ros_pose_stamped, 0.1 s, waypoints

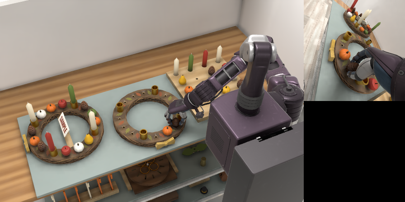R 362 52 929, 1 0 -100, 57 82 1, 23, tips 13 21 104, 20 57 105, 5 57 105, -9 36 47, -18 35 43. Base. Camera -514 516 2074, 64 -27 -72, -40 -92 -1
pose: {position: {x: 0.3620, y: 0.0518, z: 0.9288}, orientation: {x: 0.299, y: 0.954, z: 0.002, w: 0.003}}
gripper: {position: 0.0231}
thumb: {thumb_x: 0.0129, thumb_y: 0.0211, thumb_z: 0.1042}
index: {index_x: 0.0196, index_y: 0.0568, index_z: 0.1052}
middle: {middle_x: 0.0053, middle_y: 0.0568, middle_z: 0.1052}
ring: {ring_x: -0.0089, ring_y: 0.0360, ring_z: 0.0467}
little: {little_x: -0.0185, little_y: 0.0354, little_z: 0.0427}
base: {forward: 0.0000, left: 0.0000, turn_left: 0.000}

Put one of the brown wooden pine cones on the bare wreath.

pose: {position: {x: 0.3622, y: 0.0521, z: 0.9292}, orientation: {x: 0.298, y: 0.954, z: 0.003, w: 0.001}}
gripper: {position: 0.0274}
thumb: {thumb_x: 0.0128, thumb_y: 0.0176, thumb_z: 0.1043}
index: {index_x: 0.0194, index_y: 0.0599, index_z: 0.1053}
middle: {middle_x: 0.0053, middle_y: 0.0600, middle_z: 0.1053}
ring: {ring_x: -0.0081, ring_y: 0.0354, ring_z: 0.0471}
little: {little_x: -0.0181, little_y: 0.0354, little_z: 0.0428}
base: {forward: 0.0001, left: -0.0003, turn_left: 0.000}
